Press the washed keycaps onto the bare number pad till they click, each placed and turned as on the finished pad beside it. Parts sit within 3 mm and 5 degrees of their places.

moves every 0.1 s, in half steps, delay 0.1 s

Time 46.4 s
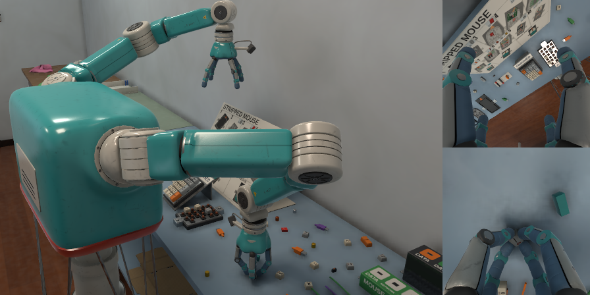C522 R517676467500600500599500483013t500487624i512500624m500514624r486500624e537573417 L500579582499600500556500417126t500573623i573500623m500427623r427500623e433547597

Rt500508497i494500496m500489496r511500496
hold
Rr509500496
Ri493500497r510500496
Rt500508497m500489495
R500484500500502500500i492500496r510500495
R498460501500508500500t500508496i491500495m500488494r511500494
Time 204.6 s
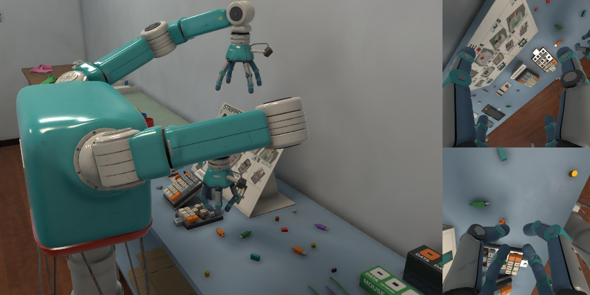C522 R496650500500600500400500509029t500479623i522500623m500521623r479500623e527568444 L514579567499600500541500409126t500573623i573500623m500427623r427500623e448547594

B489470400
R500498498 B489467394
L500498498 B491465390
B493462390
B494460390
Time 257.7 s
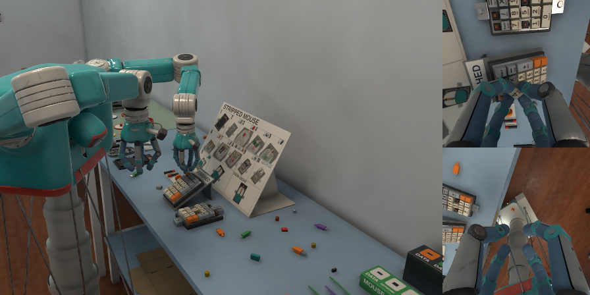C522 R445615494500600500401500489029t500479623i522500623m500521623r479500623e420551427 L471648562500600501458500409012t500512624i512500623m500487624r487500623e466578635

L518548422498580499500
L513548440498568499500
L511538459499550498500
L506520477499528498500
hold
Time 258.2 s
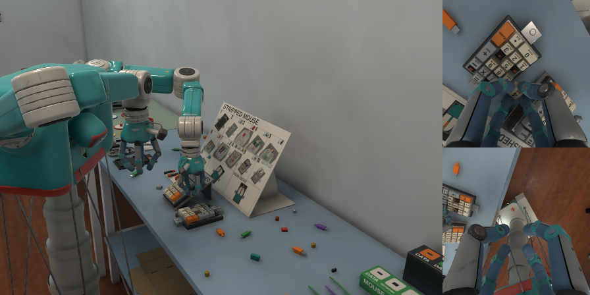C522 R445615494500600500401500489029t500479623i522500623m500521623r479500623e420551427 L475660545500600500413500450012t500512624i512500623m500487624r487500623e468587615

hold
hold
L498512499
L497526497
L497528497
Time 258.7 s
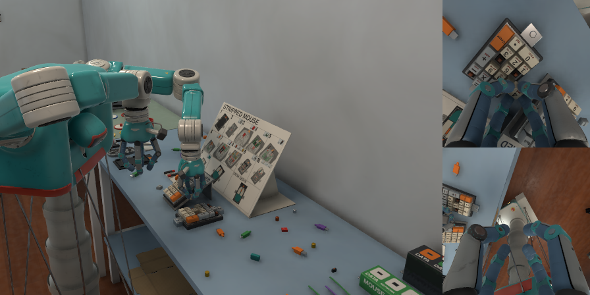C522 R445615494500600500401500489029t500479623i522500623m500521623r479500623e420551427 L475663544500600500413500451012t500512624i512500623m500487624r487500623e468588614

L497524497
L497520497
L499514498
L500508500
hold
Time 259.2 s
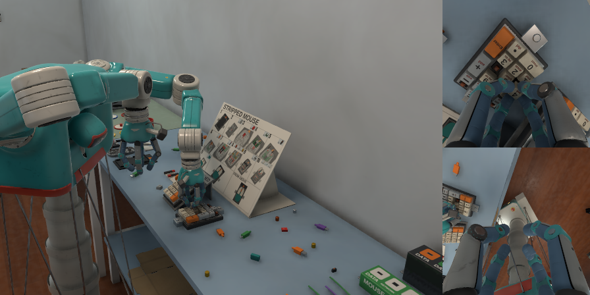C522 R445615494500600500401500489029t500479623i522500623m500521623r479500623e420551427 L475669544500600500413500451012t500512624i512500623m500487624r487500623e467593612

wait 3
L498496499
hold
Lt500492496m499513494r511500495
hold
hold
Lt500496498i496500498m499506497r506500497
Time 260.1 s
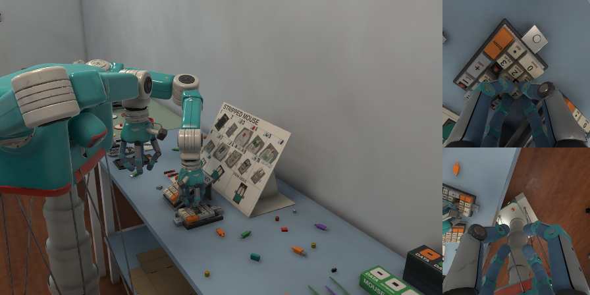C522 R445615494500600500401500489029t500479623i522500623m500521623r479500623e420551427 L475669543500600500413500451011t500512624i512500623m500487624r487500624e467593612

Lt500499500i499500500m500500499r500500499
Lt500502500i501500500m500498500r498500500
Lt500503500i503500500m500497500r497500500
Lt500504500i504500500m500497500r497500500
Lt500507500i507500500m500494500r494500500
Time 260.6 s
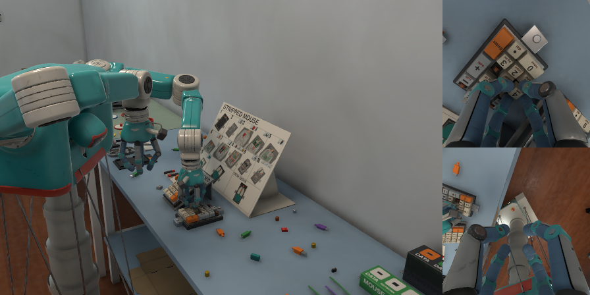C522 R445615494500600500401500489029t500479623i522500623m500521623r479500623e420551427 L475669543500600500413500451016t500514624i514500623m500485624r485500624e467593612

Li505500500
Lt500503499m500497499
Lt500501499r499500499
hold
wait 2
L499490502t500496500i496500500m500504500r504500500
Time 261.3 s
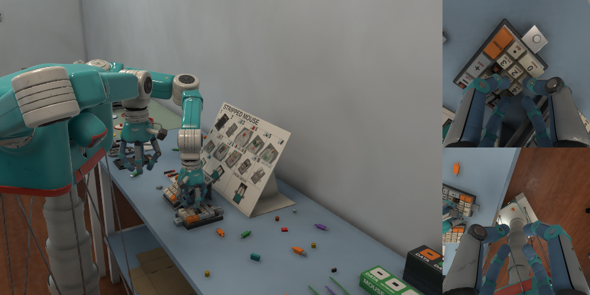C522 R445615494500600500401500489029t500479623i522500623m500521623r479500623e420551427 L475669543500600500413500451027t500520623i520500623m500480623r480500623e467593612

L499484502t500495500i495500500m500505500
L499486502i495500500r504500500
Lt500495500i495500500m500505500r504500500
Lt500495500i495500500m500505500r504500500
Lt500495500i495500500m500505500r504500500
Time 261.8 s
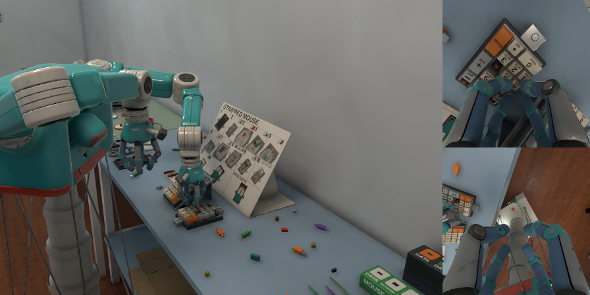C522 R445615494500600500401500489029t500479623i522500623m500521623r479500623e420551427 L475667544500600500413500451017t500515623i515500623m500484623r484500623e468592613

L500502500t500495500i495500500m500505500r505500500
L500510500t500497500m500504500r505500500
L498516501t500492496i487500493m500513493r512500494
L498520501t500499500i499500500m500502500r502500500
L498520501
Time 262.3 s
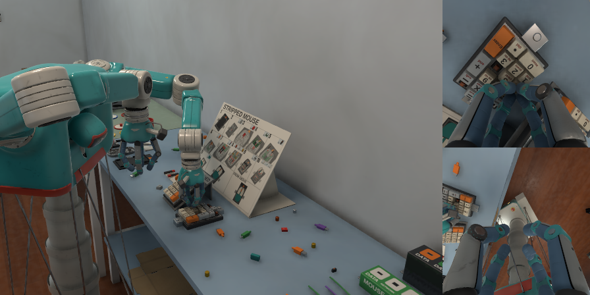C522 R445615494500600500401500489029t500479623i522500623m500521623r479500623e420551427 L475669544500600500413500451003t500508623i508500623m500492623r491500622e467593613

L496526501t500501501m500499501
L496526501
Li503500502
hold
Lt500502501i504500503
L496522501t500507501i509500503m500494501r494500501
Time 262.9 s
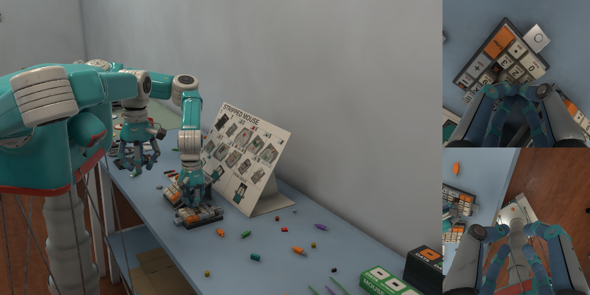C522 R445615494500600500401500489029t500479623i522500623m500521623r479500623e420551427 L475670544501600499413501451003t500508623i507500622m500492623r492500622e467594612

L496500501t500517501i519500503m500484501r485500501
L493472506501496502500t500519501i522500503m500482501r482500501
L483438520501484502500t500518501i522500502m500482501r489500501
L470418538500474500500t500503500i505500500m500495500r497500500
L456426557500472500500t500496500i497500499m500501500e502446562
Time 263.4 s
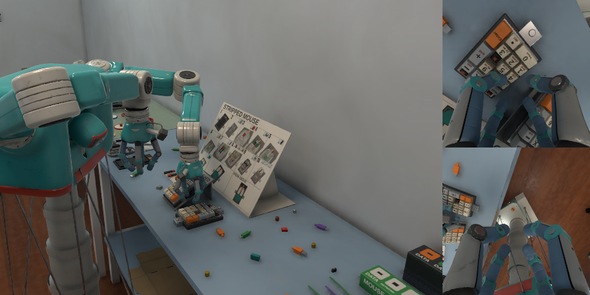C522 R445615494500600500401500489029t500479623i522500623m500521623r479500623e420551427 L473661547500600500417500444038t500527623i527500624m500475623r477500623e468590615

L450446571500470500500i494500499m500504500
L444468579500470500500i495500499
L440488585501470502500m500502500r501500500
L438498585501470502500
L438506585500470500500
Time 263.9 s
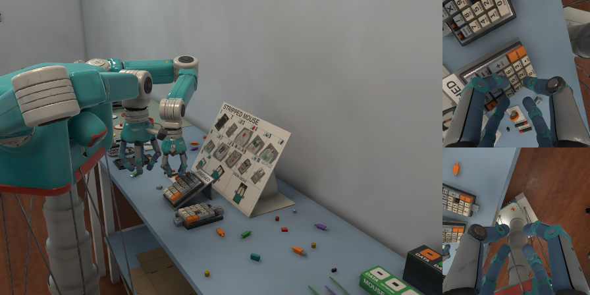C522 R445615494500600500401500489029t500479623i522500623m500521623r479500623e420551427 L458652568500600500436500423030t500522623i522500623m500478623r478500623e466580635

L440516585500470500500
L441522582501470502500
L451520567501476502500
L464516548502482499500
L481508527
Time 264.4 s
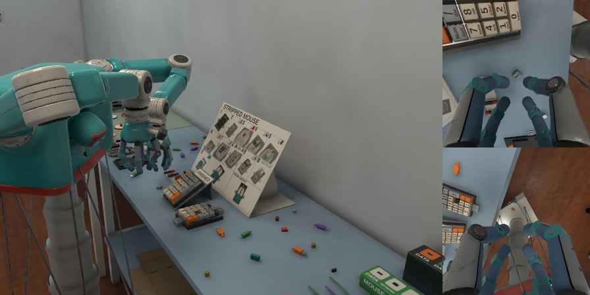C522 R445615494500600500401500489029t500479623i522500623m500521623r479500623e420551427 L443656589500600499458499409030t500522623i521500623m500479623r479500623e459582656

hold
L498498501501500502500
hold
L499498498500500500500
L500502500
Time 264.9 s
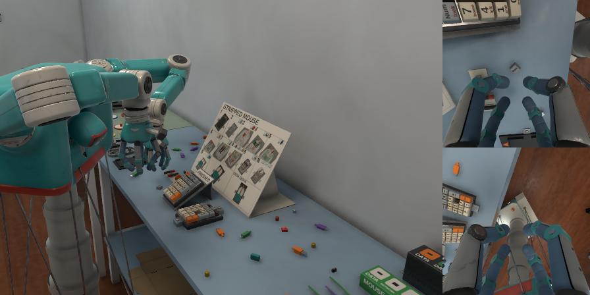C522 R445615494500600500401500489029t500479623i522500623m500521623r479500623e420551427 L442657591500600500460500408030t500522623i521500623m500479623r479500623e457583658

L501522502e501514496
L501548502500502500500e503526495
L500564500500504500500e502544491
L500570500
L500556500
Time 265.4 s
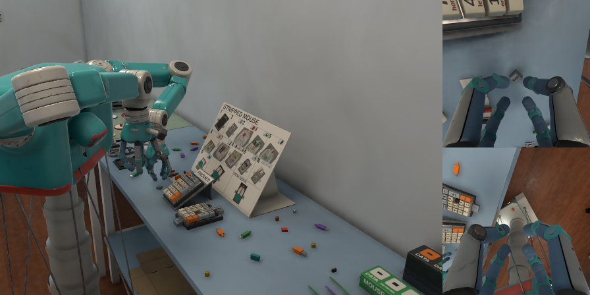C522 R445615494500600500401500489029t500479623i522500623m500521623r479500623e420551427 L442669591500600500459500409030t500522623i521500623m500479623r479500623e458589657

L500536500
L498516501
L498504501
hold
hold
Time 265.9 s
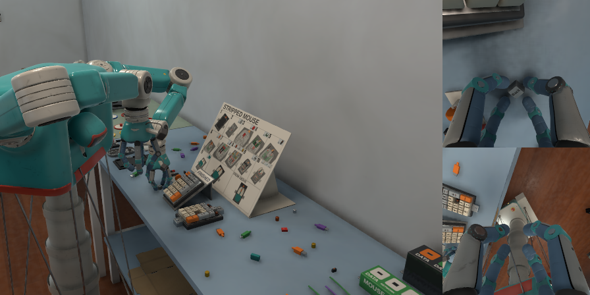C522 R445615494500600500401500489029t500479623i522500623m500521623r479500623e420551427 L442676591500600500459500409030t500522623i521500623m500479623r479500623e457596656

L499496498t500496500i496500500m500504500r504500500
L501496498t500495500i495500500m500505500r505500500
Lt500495500m500505500r505500500
L499498498t500495500i495500500m500506500r506500500
Lt500495500i495500500m500505500r506500500
Lt500495500i495500500m500506500r506500500
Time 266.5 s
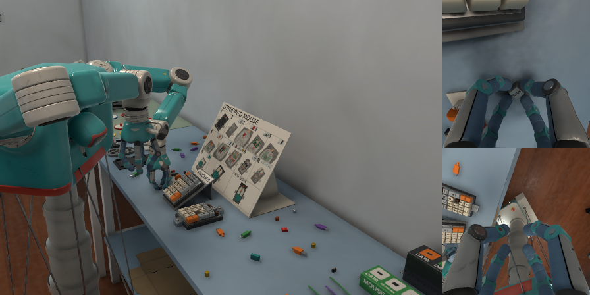C522 R445615494500600500401500489029t500479623i522500623m500521623r479500623e420551427 L443676590500600500459500409019t500516623i517500623m500484623r484500623e457596656

Lt500495500i495500500m500506500r506500500
Lt500498499i497500499m500504498r504500498
Lt500495496i492500495m500509494r509500494
Lt500493496i489500494m500512493r512500493
Lt500493496i490500494m500511494r511500494
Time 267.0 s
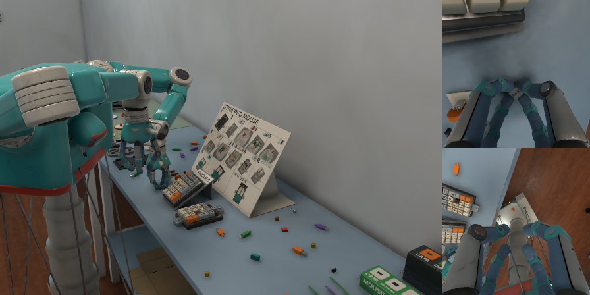C522 R445615494500600500401500489029t500479623i522500623m500521623r479500623e420551427 L443676590500600500459500409012t500513623i513500623m500487623r487500623e457596656

Lm500510495r510500495
L498484501i491500495
L500462500
L509440489499490498500
L522424475500478500500
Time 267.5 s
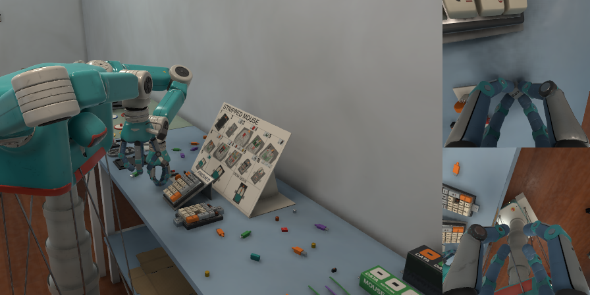C522 R445615494500600500401500489029t500479623i522500623m500521623r479500623e420551427 L443671590500600500460500408012t500513623i513500623m500487623r488500623e457594657

L537420462500470500500e518450476
L546426451500468500500e521454467
L554438442500468500500e522466456
L558454437500470500500
L564466433500468500500
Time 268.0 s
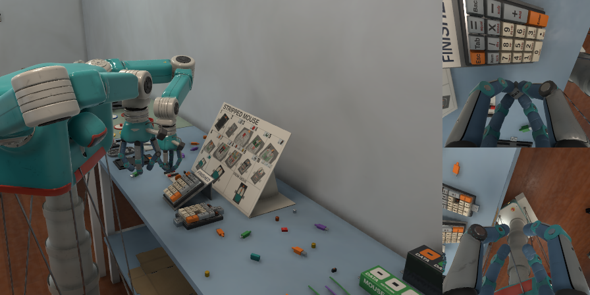C522 R445615494500600500401500489029t500479623i522500623m500521623r479500623e420551427 L455652577500600500487500401012t500513623i513500623m500487623r488500623e462582649

L566476433500468500500
L567482430498468501500
L569486430500468500500
L567498430499468498500
L564520433499470498500
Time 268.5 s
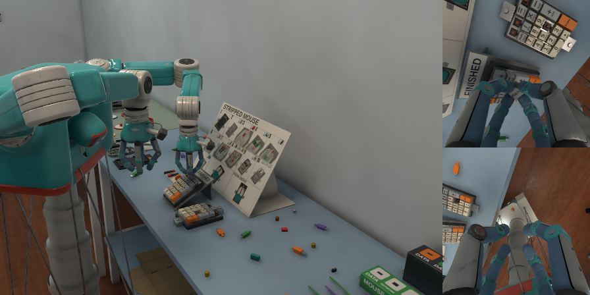C522 R445615494500600500401500489029t500479623i522500623m500521623r479500623e420551427 L474648558499600500518500402012t500513623i513500623m500487623r488500623e467581631

L562536436499470498500
L561544438499468498500
L552542445499470498500
L541532456499478498500
L527520473499486498500
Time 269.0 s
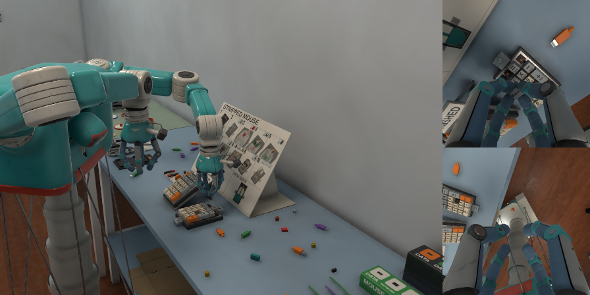C522 R445615494500600500401500489029t500479623i522500623m500521623r479500623e420551427 L490658541500600501545501411012t500513623i513500623m500487623r488500623e467589610

hold
hold
L499498502
hold
hold
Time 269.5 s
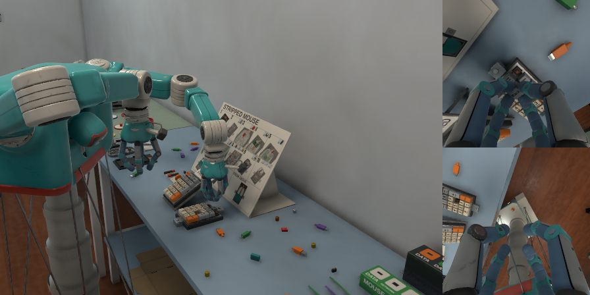C522 R445615494500600500401500489029t500479623i522500623m500521623r479500623e420551427 L493660539500600500549500413012t500513623i513500623m500487623r488500623e467591604

L503510497
L507524496
L505528496
L504524499
L500520500
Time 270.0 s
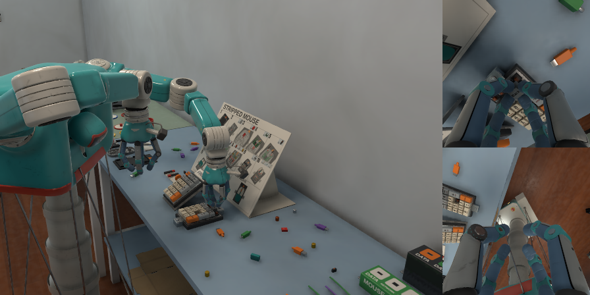C522 R445615494500600500401500489029t500479623i522500623m500521623r479500623e420551427 L495666538500600500549500413012t500513623i513500623m500487623r488500623e466594602

L499514498
L499506498
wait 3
L499498502
hold
hold
